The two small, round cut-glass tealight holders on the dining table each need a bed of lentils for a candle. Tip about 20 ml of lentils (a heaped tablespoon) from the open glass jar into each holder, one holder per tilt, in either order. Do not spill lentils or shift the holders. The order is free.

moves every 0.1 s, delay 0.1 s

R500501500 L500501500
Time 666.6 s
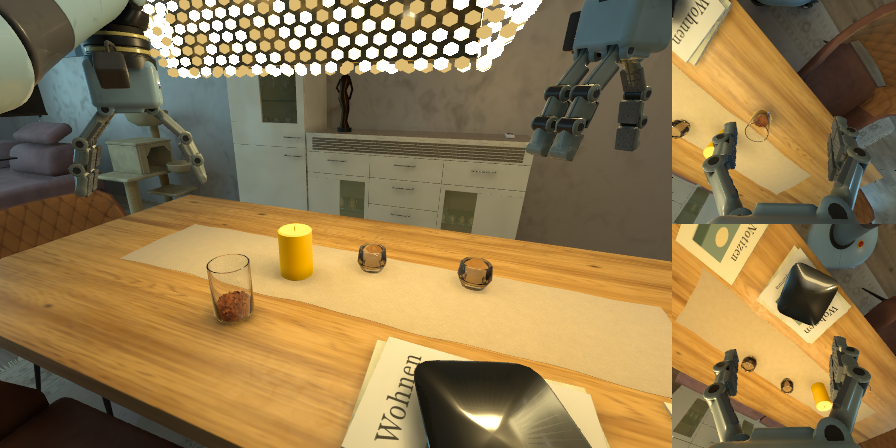C522 R569514339501600500408501462104e615428281 L440528352500600499408500462104e447498277

hold
R500501502501501501500
R501501504502503502500
R502500507503505503500 L500501499
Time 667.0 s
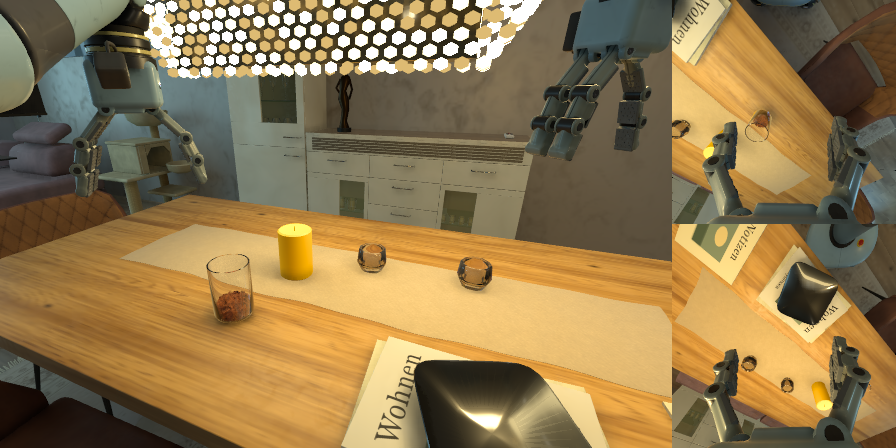C522 R569514339500600501407500463104e615429281 L440528352500600499408500462104e447498277

R503500511503507504500
R503501514504508506500
R504501517505510508500
R505501520506513509500 L500501500
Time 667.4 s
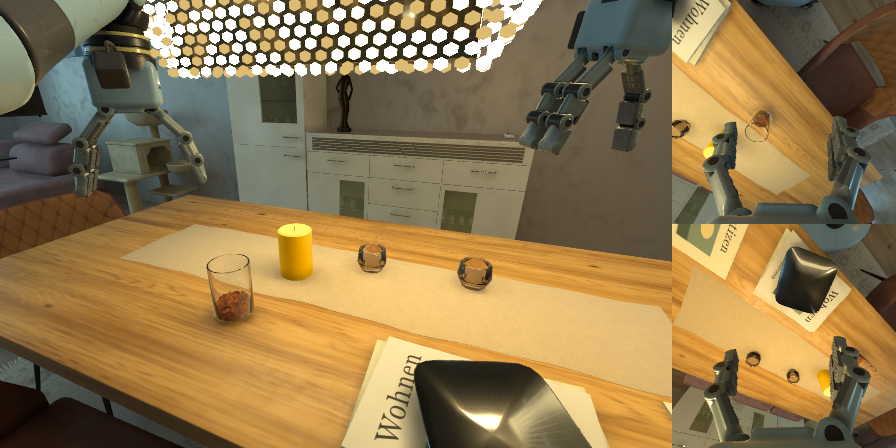C522 R570514344493600506404495472104e620433281 L441528352500600500408500462104e447499277

R507502522506515510500
R507502525507516511500
R507503527507518513500
R508505528506520515500
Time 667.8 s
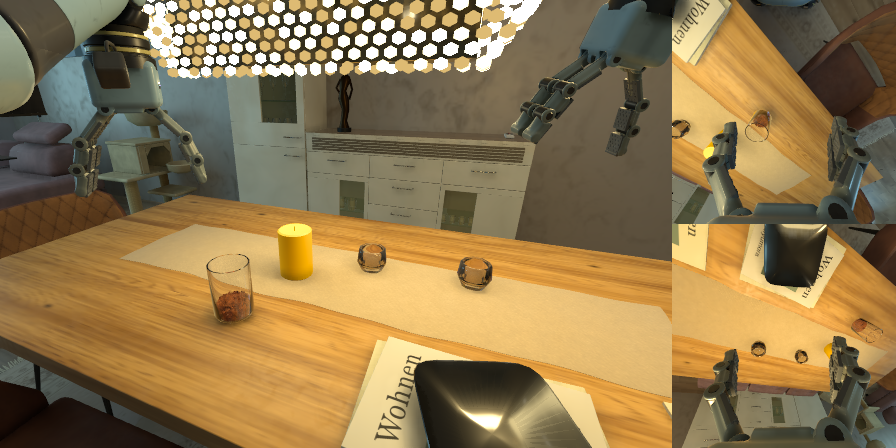C522 R573514354481596518402482492104e628445279 L441528352500600500408500462104e447498277

R508508529505521516500
R507510530504522517500
R505512531503523519500
R503515531502524520500e505560502 Le500498500
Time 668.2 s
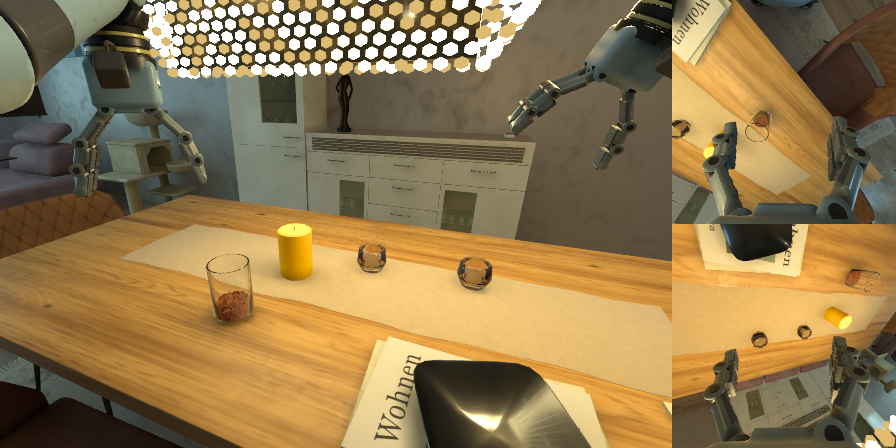C522 R577517366466588532411459520104e635465279 L440528352500600500408500462104e447498277

R501518532501524521500e500563504 Le500498500
R497521532499524523500
R492524531497524524500
R486527531496524524500
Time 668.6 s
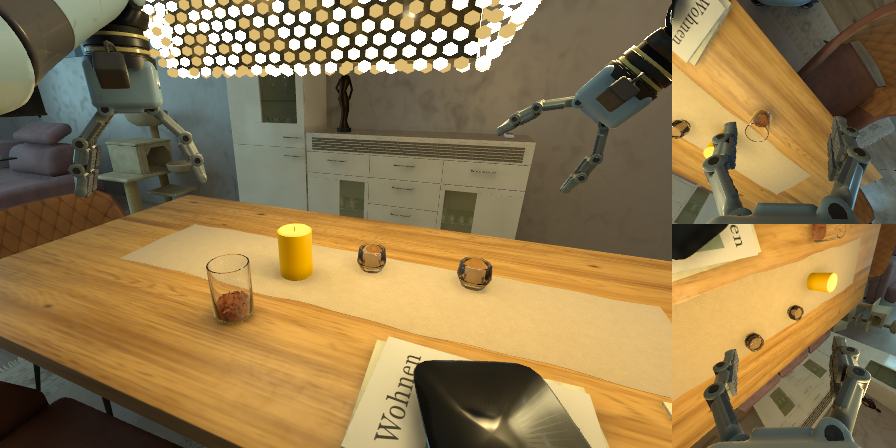C522 R577524379453576546440435546104e635491280 L440528352500600500408500462104e447499277

R480529530494523524500
R473531528492522525500
R465532525491520525500
R457532523490519525500
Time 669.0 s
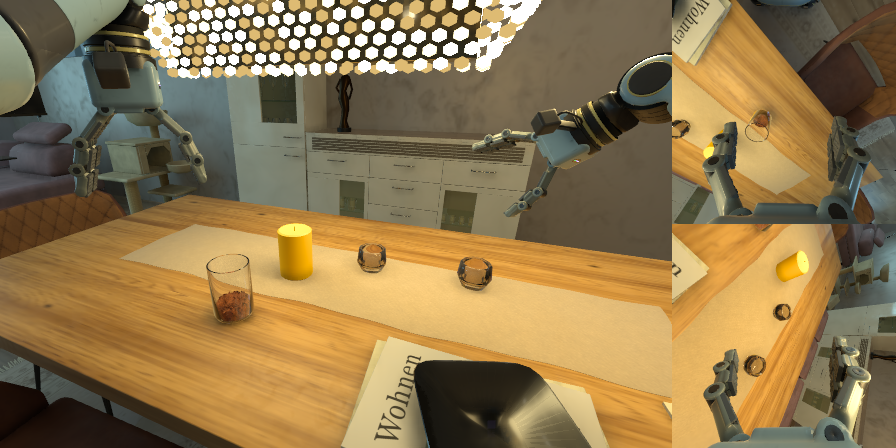C522 R569536391445563555483427566104e624517284 L440528352500600500408500462104e447499277

R450531521489517524500
R443530517488515523500
R437528513488513521500
R433526509488511519500
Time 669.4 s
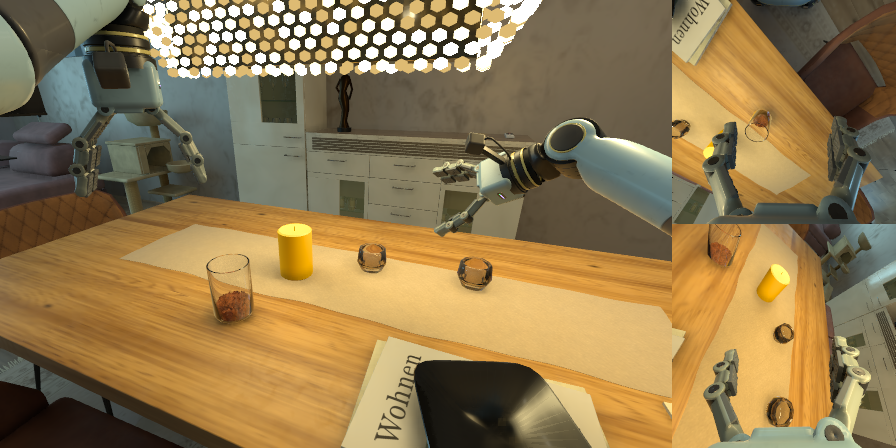C522 R548549399438552559523441577104e603536289 L440528352500600500408500462104e447498277

R430523505488509517500
R427520500489508515500
R426516496489506513500
R427513493489505512500
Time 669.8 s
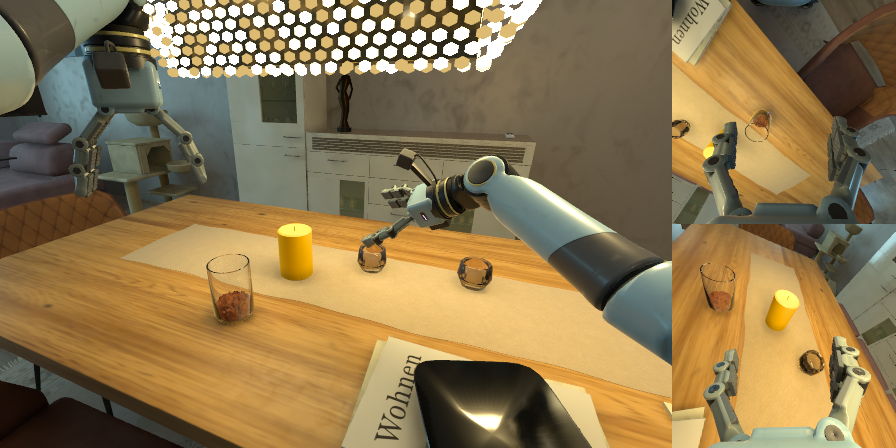C522 R519558401433547558545463581104e579546292 L441528352500600499408500462104e447498277

R430509491490504511500
R433505488491503510500
R436502486492502508500
R441499486492501507500
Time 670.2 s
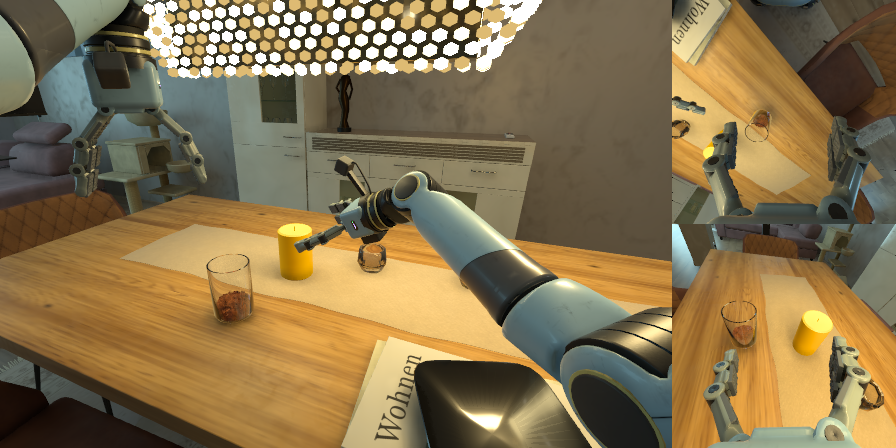C522 R487561397429544555554484583104e552549291 L441528352500600499408500462104e447498277

R447498486493501507500
R455496486494501506500
R462497487495500504500
R469496489496500503500
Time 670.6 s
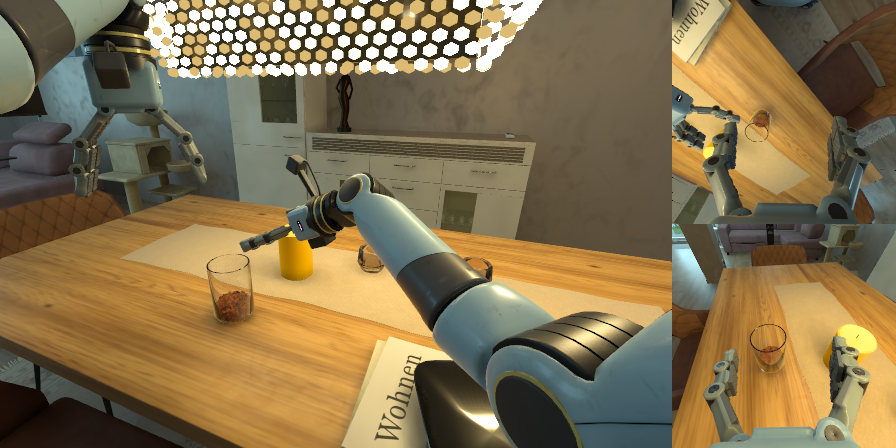C522 R469560392426543552556495583104e541548289 L441528352500600499408500462104e447498277

R476497491497500503500
R484498494
R492499497
hold
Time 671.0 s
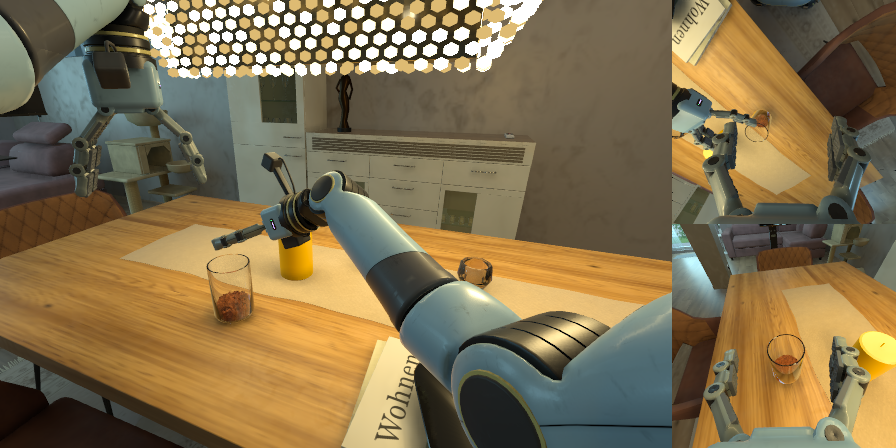C522 R460559390425542551556500583104e534546288 L441528352500600499408500462104e447498277

hold
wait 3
R500502500
hold
R500502500
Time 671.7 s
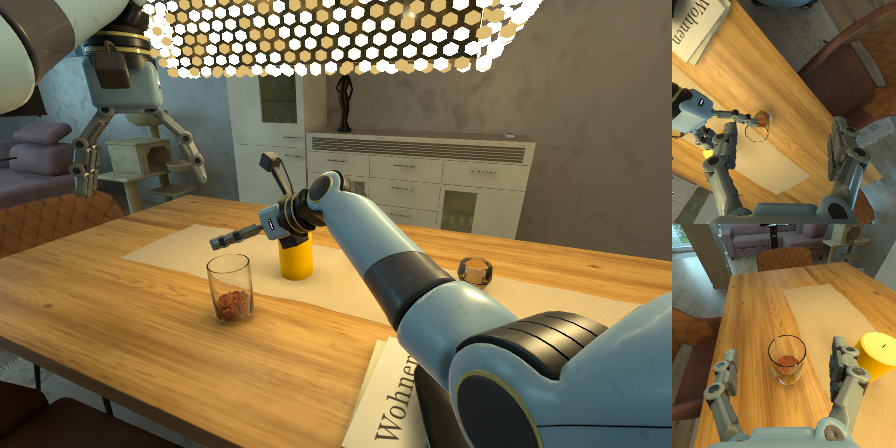C522 R460559389425542550556500583104e534546288 L441528352500600499408500462104e447498277

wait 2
L500501500
R500505500e501503501 L500505501e499500501
R500512500e500510501 L500512501e499507501
R500520500e500518501 L500522501e499516502
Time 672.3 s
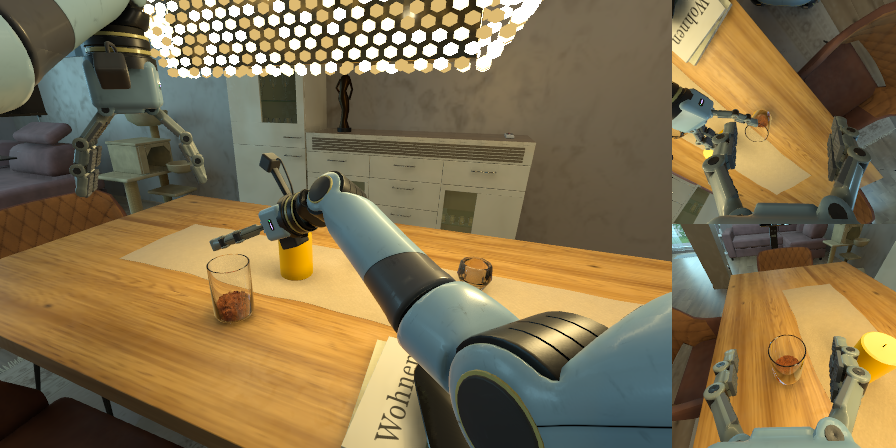C521 R460560389425542550555500583104e534547288 L440528352500600500408500462104e447499277

R500527500e501523501 L500530500499500500500e499523501
R500528500e501524501 L500534500e499525501
R500525500e500523501 L500530500499500499500e499523502
R500522500e500523501 L500528500499500499500e498522502
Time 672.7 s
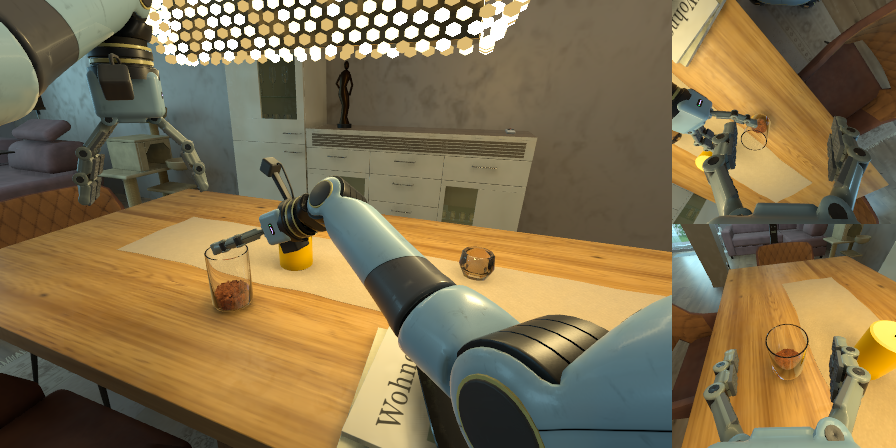C522 R460561389425543550555500583104e534547287 L441531352500600498408499462104e447500277

R500523499e500523501 L499528500e498522502
R500521500e500522501 L499528500499500500500e499522502
R500520500e500522502 L500527501499500500500e499521502
R500519500e500523502 L500527500e499521503
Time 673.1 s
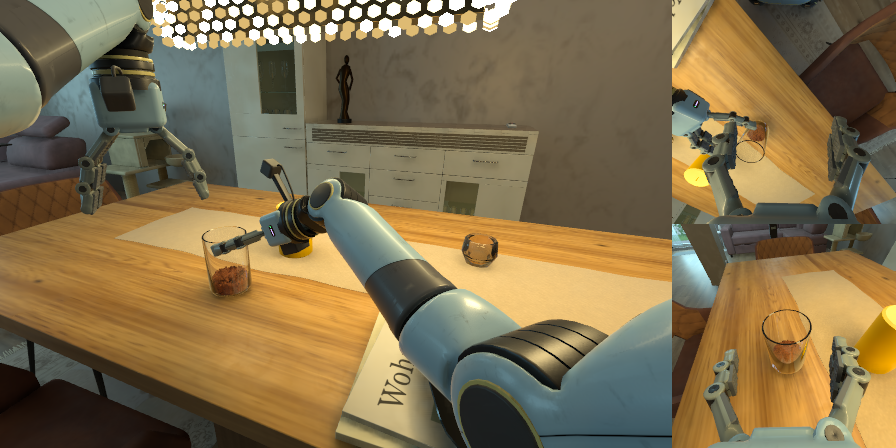C522 R460561389425543550555500583104e534548287 L440533352501600497408500462104e447501278

R500517500e500522502 L500523500499500499500e499521503
Re499516502 L500513500e499513503
hold
hold
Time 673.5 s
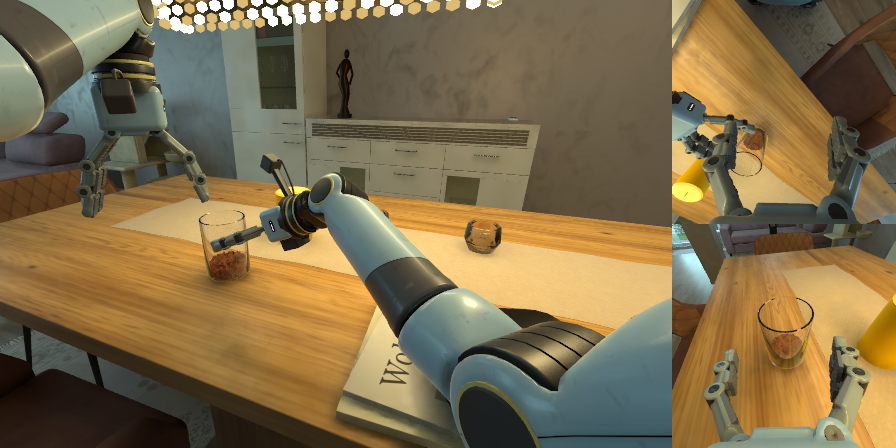C522 R460559389425543550556500583104e534548287 L441534352502600495408500462104e447501278

hold
hold
R498503501
R495504503
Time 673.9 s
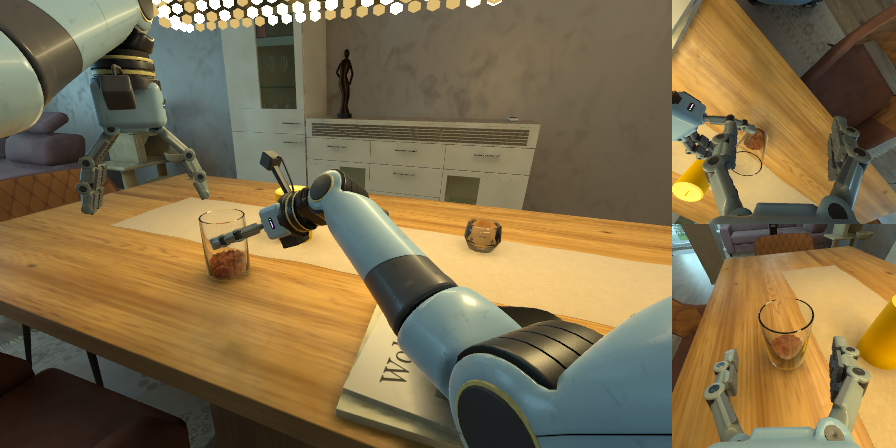C522 R460558389425542550555500583104e534548287 L441533352502600496408500462104e446501278

R489506506500499501500
R485508509
R480511512
R478512514
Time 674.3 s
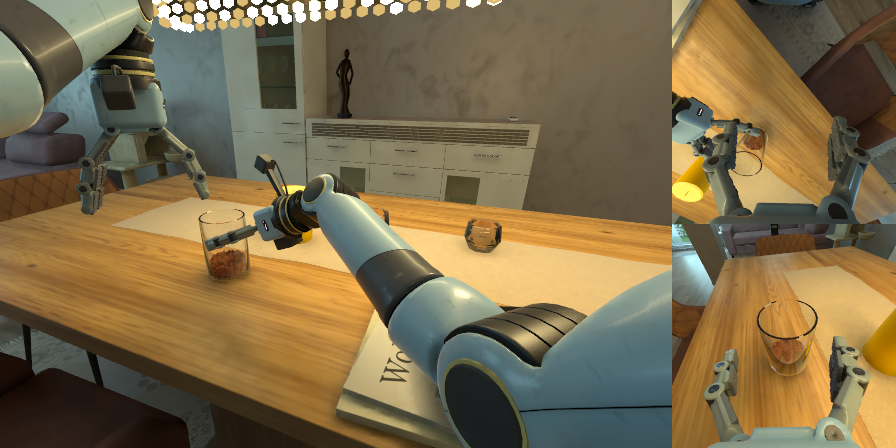C522 R456560391424542550555500584104e532545290 L441533352502600496408500462104e446501278

R478512513
R480511512
R484510510
R488508507
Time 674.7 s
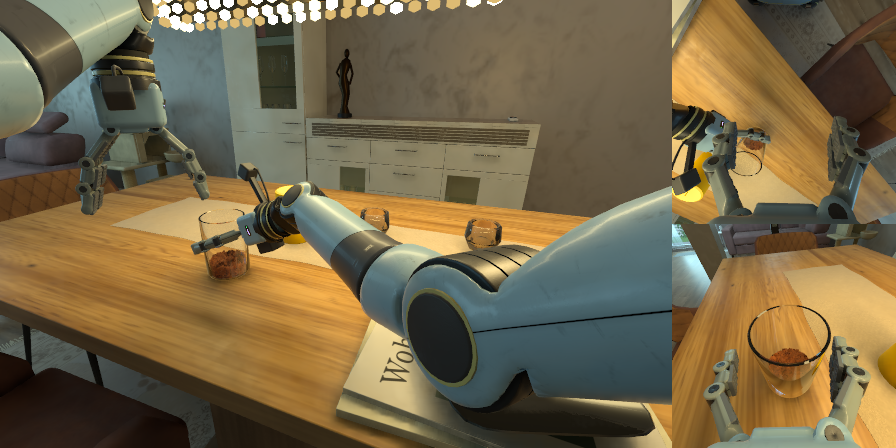C522 R448565397424542550555500584104e526536297 L441533352502600496408500462104e446501278

R492506504
R494504503
hold
hold
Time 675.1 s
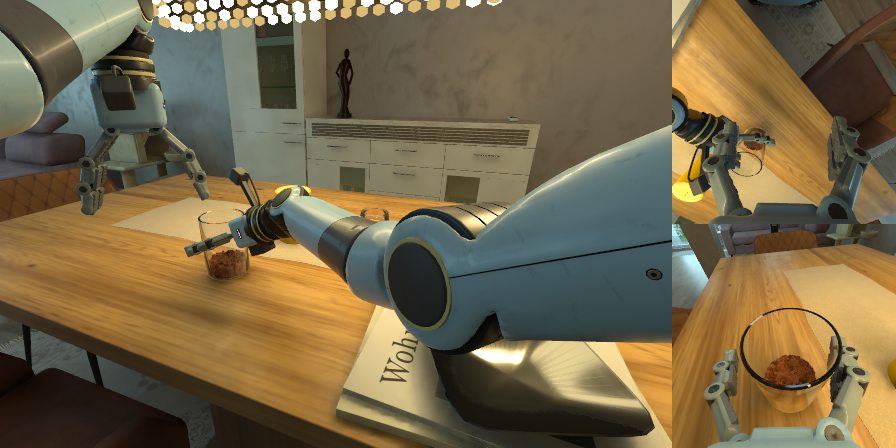C522 R444567399424541550555500583104e523530301 L441533352502600496408500462104e446501278

hold
R499502500499499500460
R499502500499499500460
R500502500500500500460
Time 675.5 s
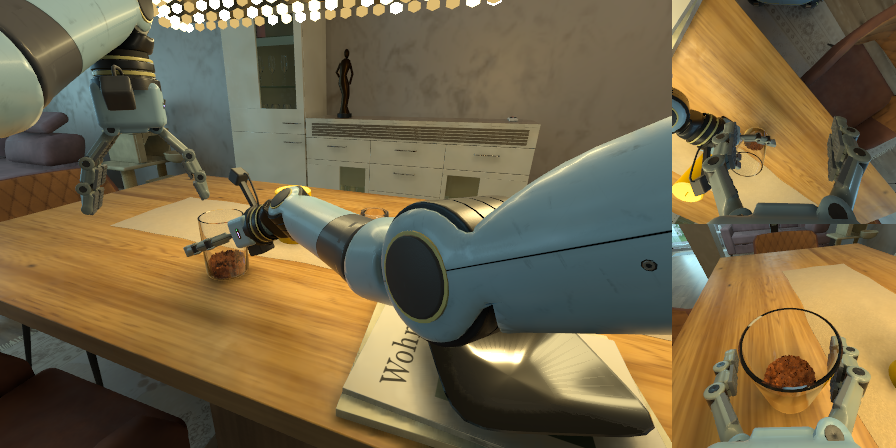C522 R444567399424542550555501583101e523529301 L441533352502600496408500462104e446501278

R500502500500500500461
hold
hold
hold
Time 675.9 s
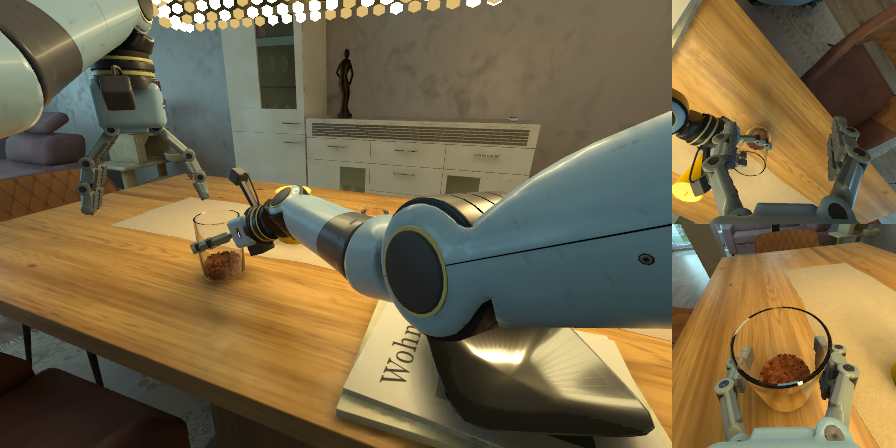C522 R444567399424542549555501584079e523529301 L441533352502600496408500462104e446501278

R500502501
hold
hold
R500497502
R501492503
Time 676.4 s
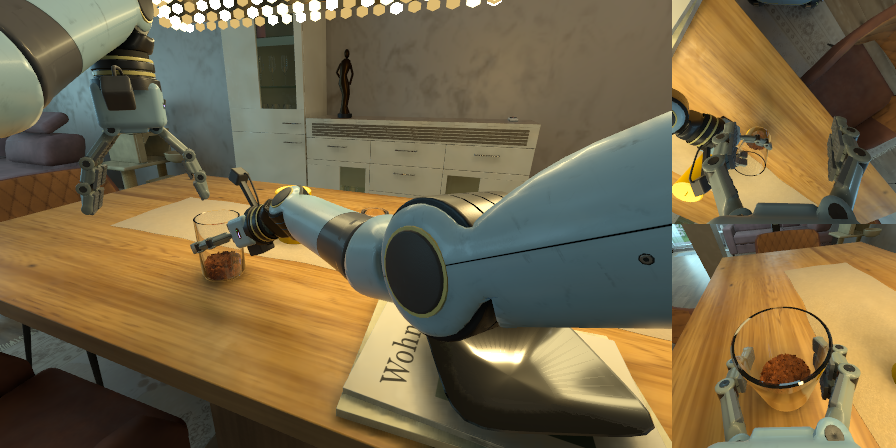C522 R444567399424542549554501584078e523529301 L441533352502600496408500462104e446501278

R504482506501501500500
R508474510
R514467516501501500500
R519464521502502500500
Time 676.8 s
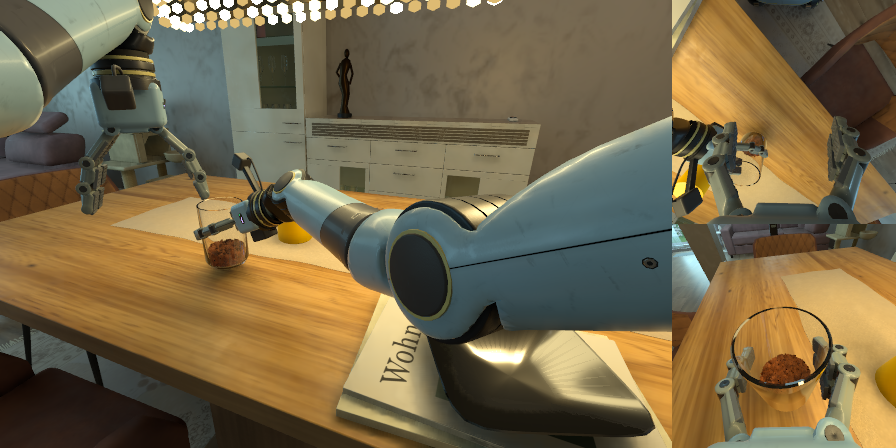C522 R446559402424542550555501583078e524530301 L441533352502600496408500462104e446501278

R523463523502502501500
R523464521501502501500
R523463514501500500500
R522466504500498499500
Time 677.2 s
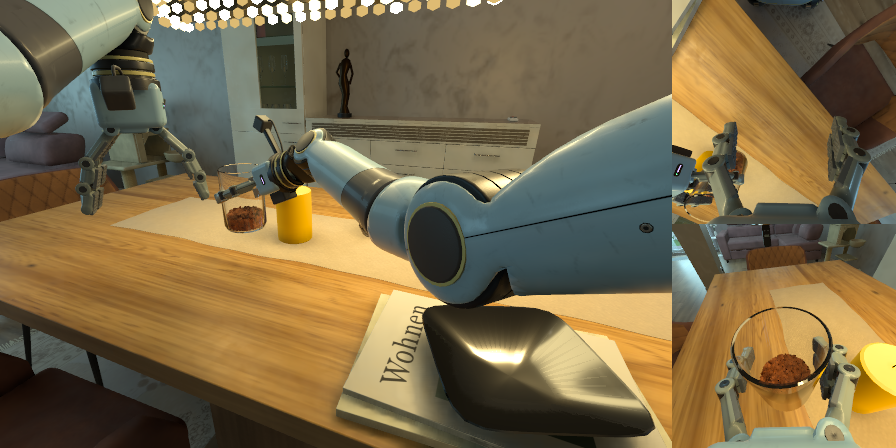C522 R455544410425541553557500582078e528526306 L441533352502600496408500462104e446501278

R522469501499497500500
R521473502499498500500
R518478503500498499500
R514483501
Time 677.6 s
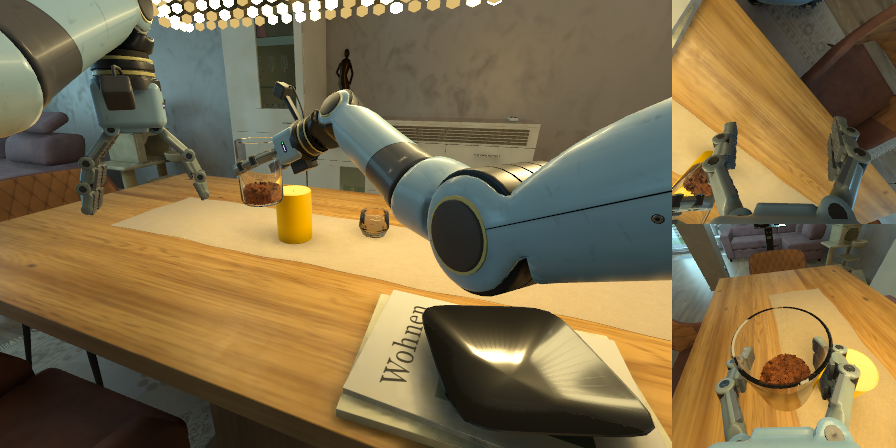C522 R464532411424542550555500584078e533526309 L441533352502600496408500462104e446501278

R509488500
R506493500
hold
hold
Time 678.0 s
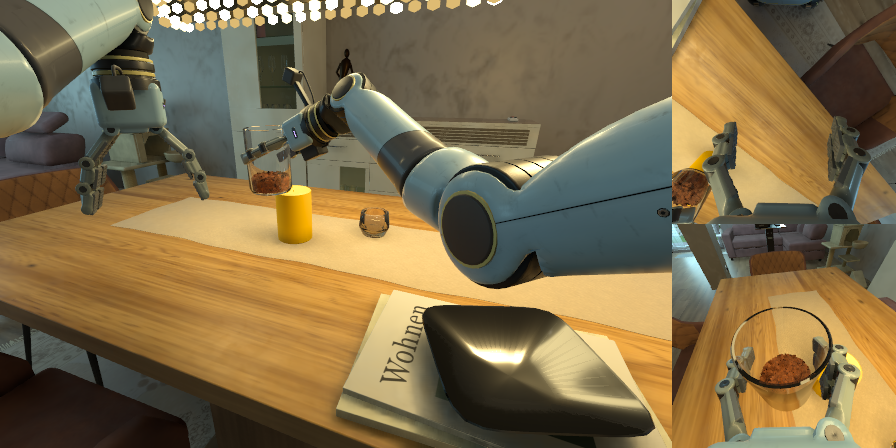C522 R468527412424542549554499584078e536525310 L441533352502600496408500462104e446501278

R500500499
hold
hold
R500499499 L500503499
Re499502502 L500506500e500504501
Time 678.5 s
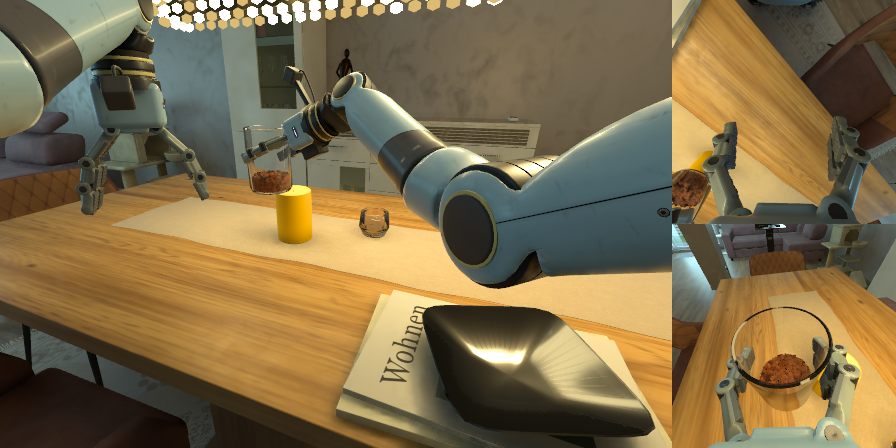C522 R468527412424542549554499584078e536525310 L441533352502600496408500462104e446501278

Re499506504 L500511500e500508502
R500500500e499509505 L500515501e500512502
R500498500e499510506 L500520500499500500500e499515502
Re498512507 L500524500e499519503
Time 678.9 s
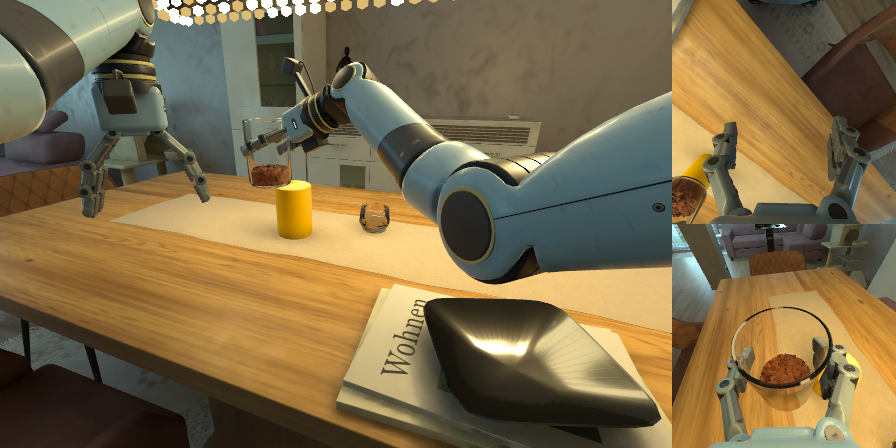C522 R468523411424543549554499584078e536523311 L441534352502600495408500462104e447500278

Re498514507 L500528500499500500500e499522503
Re498514508 L500530500498500499500e499523503
Re498514508 L500531500e498524503
Re498513508 L500531499498500499500e499525503
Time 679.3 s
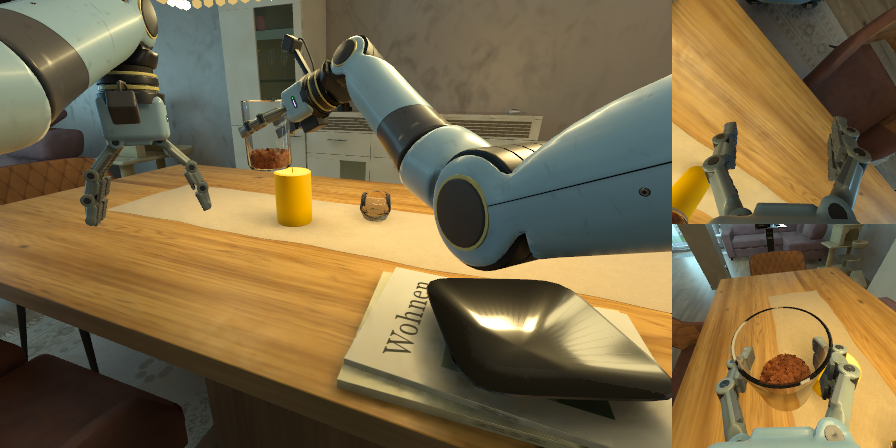C522 R468513411424543549554499584078e535522313 L441538352503600493408500462104e446503279

R501499500e498513508 L500530499e499525503
Re498512508 L500528500499500499500e499523503
R500500500e498510507 L500525500499500499500e499520503
Re498508506 L500521499499500500500e499516503
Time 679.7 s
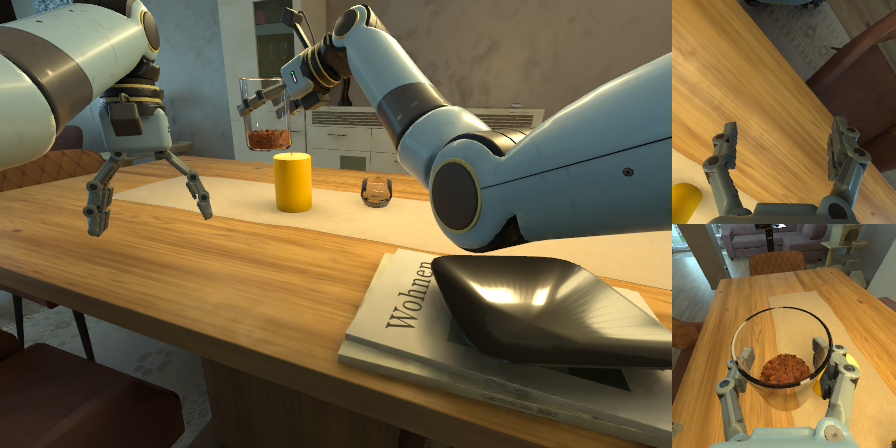C522 R468506411424543549554499584078e535519315 L441541351504600491408500462104e446503279

R500500499e498506505 L500517499499500500500e500512502
R500501499e499504504 L500512499e500508502
L500506500
R500500499
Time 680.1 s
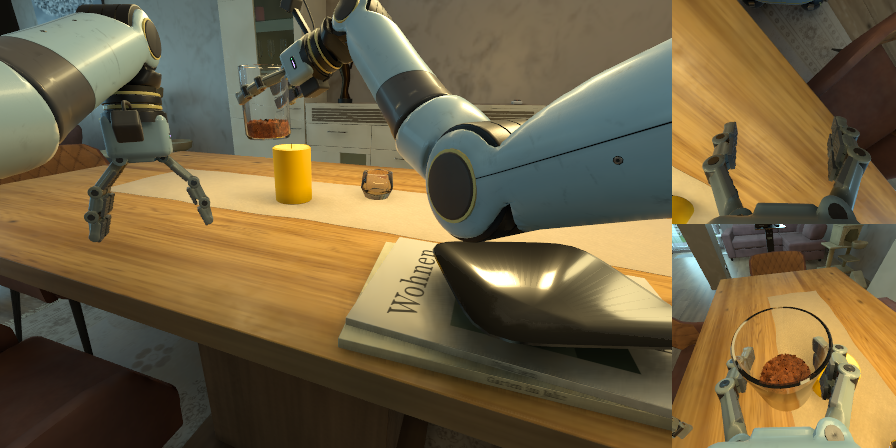C522 R468501410424542549554499584078e534518317 L441542351504599490408500462104e446505280

hold
hold
hold
R506500502500500498500
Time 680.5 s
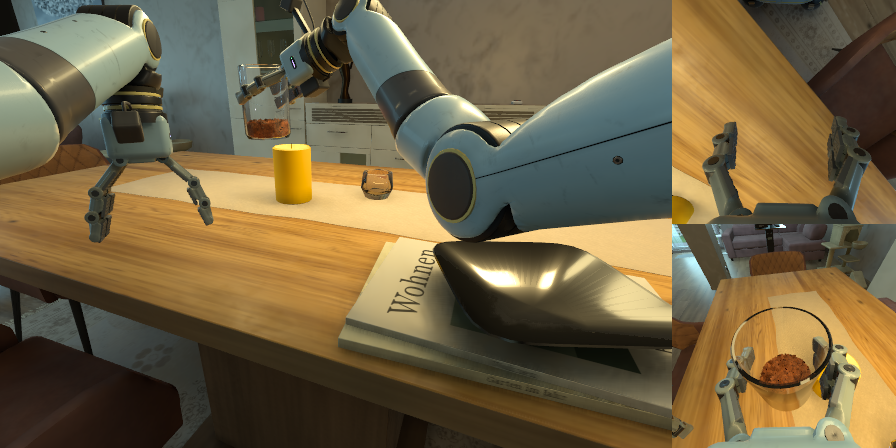C522 R468501410424542549554499584078e534518317 L441543351504599490408500462104e446505280

R512499505501501496500
R523498511502502494500
R532499516503503491500
R542500521504504488500
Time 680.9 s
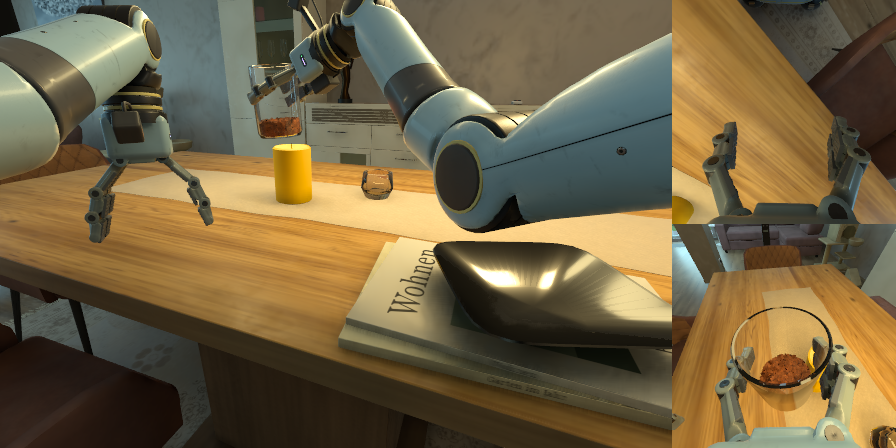C522 R475501414428546551555494583078e536517318 L441543351504599490408500462104e446505280

R547501524505505486500
R549505526505506486500 L500501499
R548508527505506486500
R549512525505506485500
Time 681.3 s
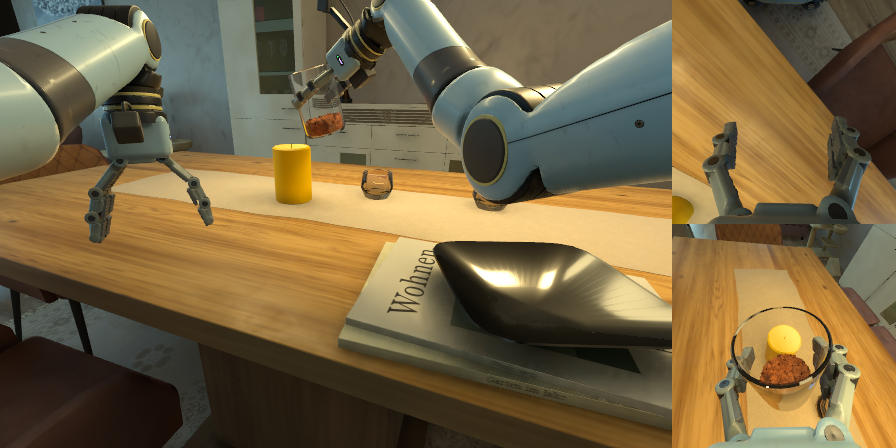C522 R494502424441556559558478578078e543512322 L441543351504599490408500462104e446505280

R550513522505506484500
R552513516505505483500
R554511512505503482500
R554510508504502481500
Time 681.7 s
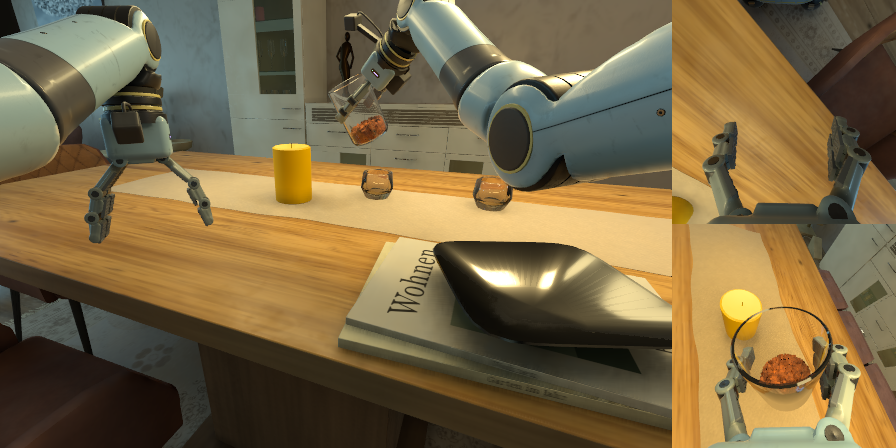C522 R518508432462564567555457572078e552510324 L441543351504599490408500462104e446505280

R552509507504501481500
R547508508505501481500
R543508509505500480500
R536510511505500480500
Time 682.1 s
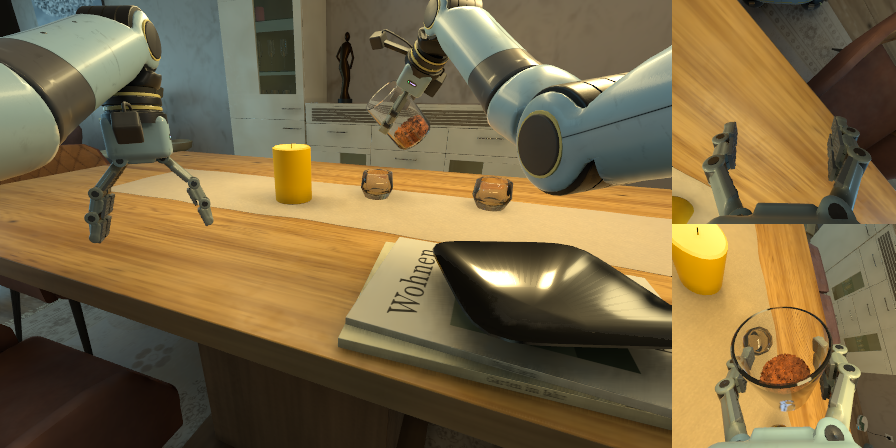C522 R535511435478567571544442568078e557510324 L441543351504599490408500462104e446505280

R530512514505501481500
R521515516505501481500
R512517517505500480500
R502519516505499480500
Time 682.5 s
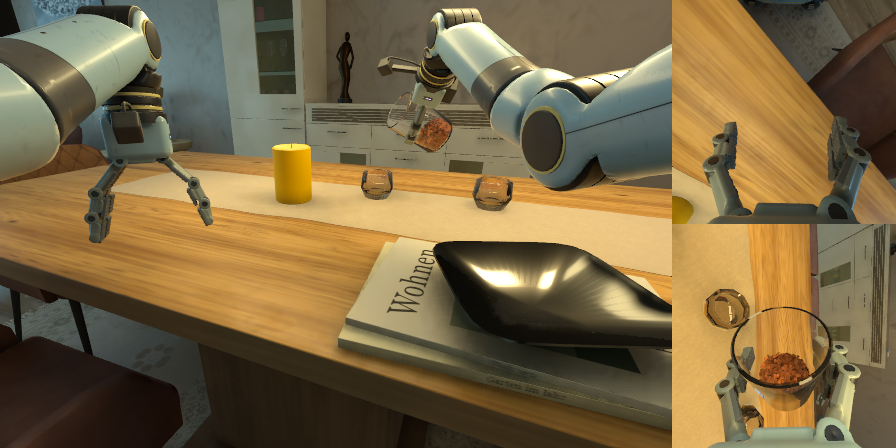C522 R547516442496566575526428564078e558509324 L441543351504599490408500462104e446505280

R495518514505499481500
R491515509505498483500
R489511505504498484500
R490508502503498487500
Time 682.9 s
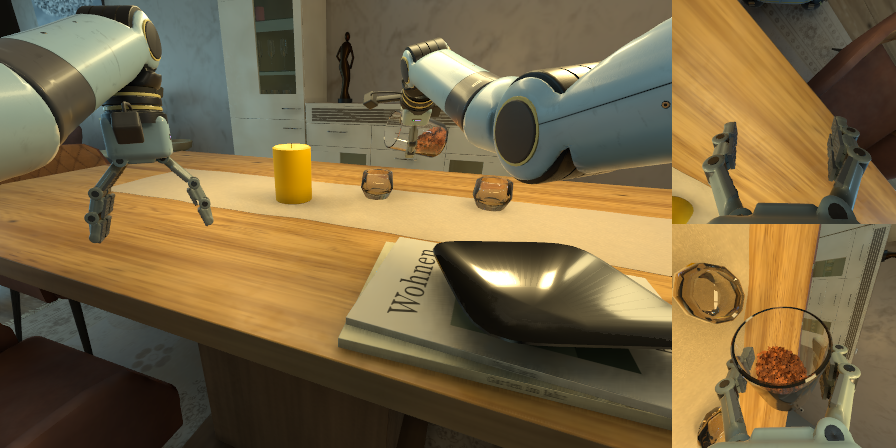C522 R546523447511560579505420560078e551508325 L441543351504599490408500462104e446505280

R492505501503499490500
R495503500502499493500
R497501499502500495500
R498500499
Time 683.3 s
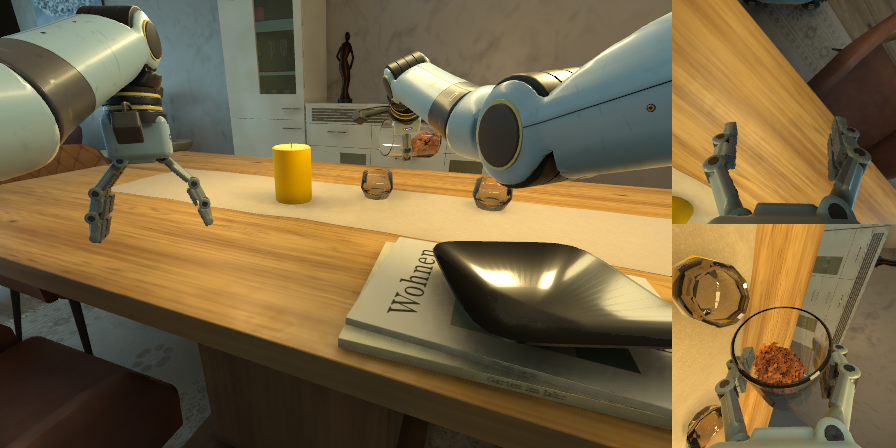C522 R544526448518556581493419558078e547509324 L441543351504599490408500462104e446505280

hold
hold
hold
hold
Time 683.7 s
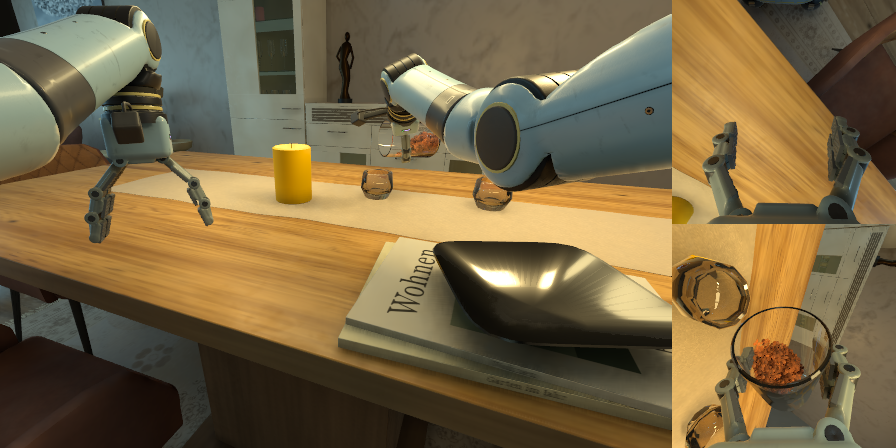C522 R543526448519555581493418557078e546509324 L441543351504599490408500462104e446505280

hold
R500499499
hold
hold
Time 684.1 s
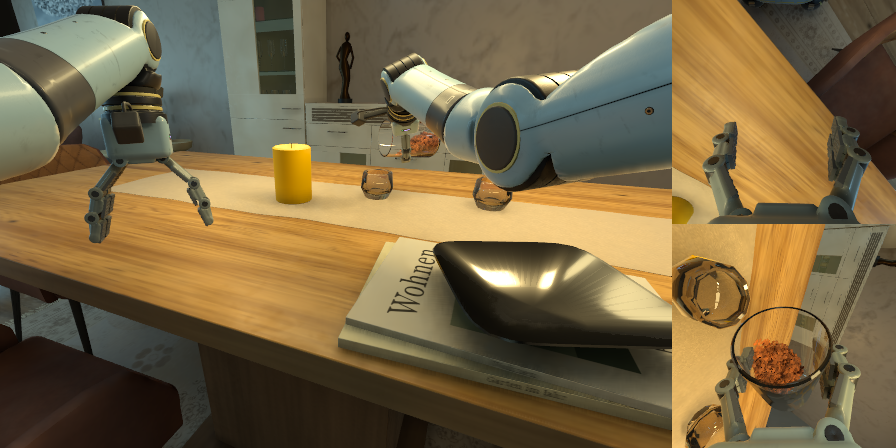C522 R543526448519555581493418557078e546509324 L441543351504599490408500462104e446505280

R499499499
hold
R500499499500500499500
R500501500500499497500
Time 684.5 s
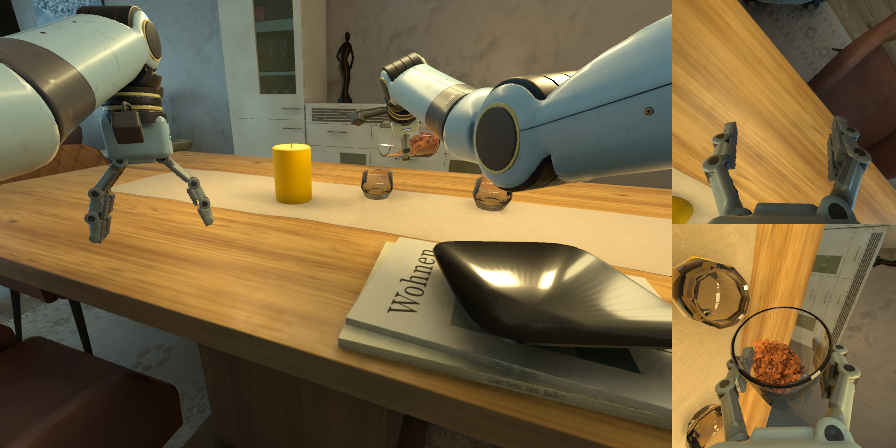C522 R543525448519555581493418557078e546509324 L441543351504599490408500462104e446505280

R499502501501499495500
R498503501502500494500
R498503502503500493500
R498504502502500492500
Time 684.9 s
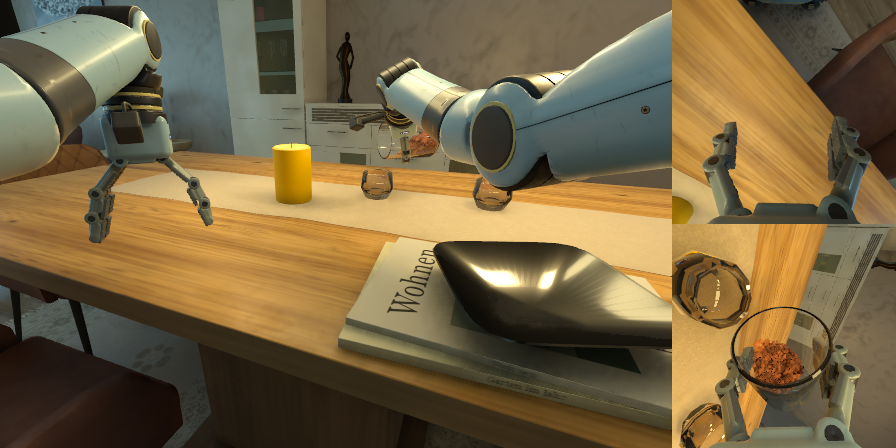C522 R543527448522552582487418556078e545509323 L441543351504599490408500462104e446505280

R498504502502500492500
R497503501502500492500
R497502500503500492500
R497501500502500493500
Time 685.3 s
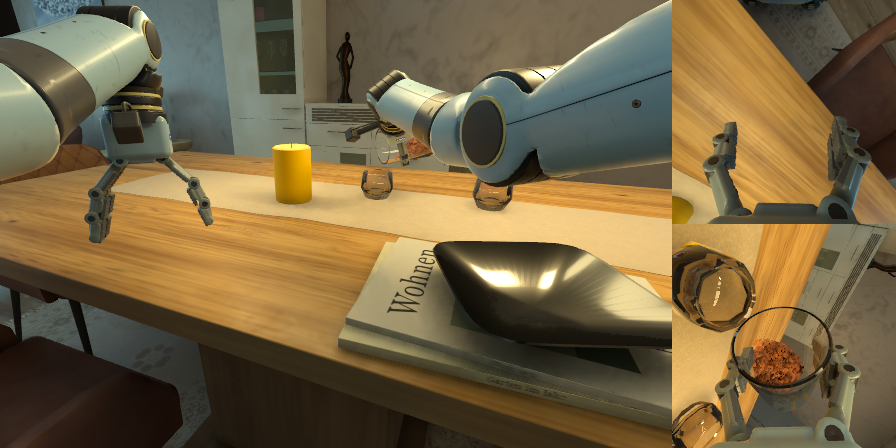C522 R542528449528547584478419554078e543508323 L441543351504599490408500462104e446505280

R497501499502500494500
R498499499501500496500
R499499499501500497500
R499498500
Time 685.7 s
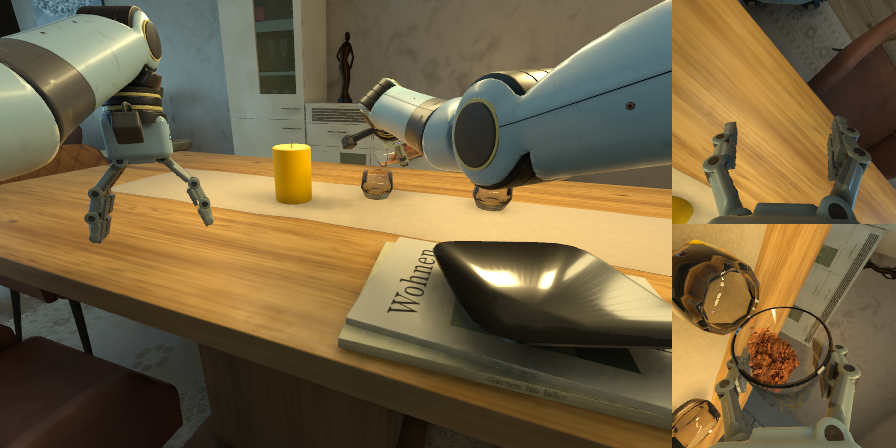C522 R541529449531544584472419552078e541509323 L441543351504599490408500462104e446505280

R499499499501500498500
R499498499501500497500
R499499499501500497500
R498499499501500497500
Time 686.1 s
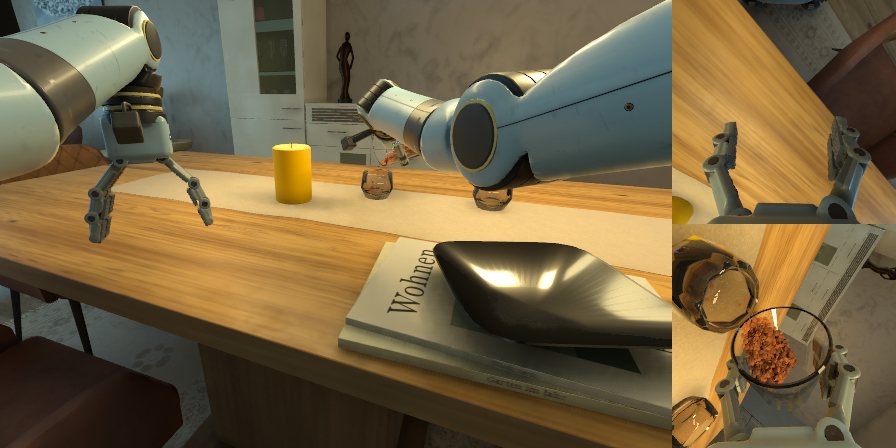C522 R541528449532542585469420551078e540509323 L441543351504599490408500462104e446505280

R498498499
R498499499501500497500
hold
R499499499500500497500
